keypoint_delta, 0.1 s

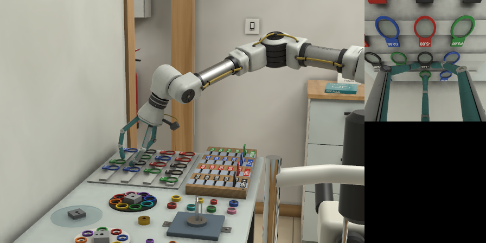R -166 516 1592, -43 90 10, -63 -22 -75, 34, tips 0 -23 200, 20 12 200, -20 12 200. Base. Camera 542, 0 24 97, 100 0 0

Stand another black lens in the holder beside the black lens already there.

R501504500498498500499498500t500500500i500500500m500500500 B500500500
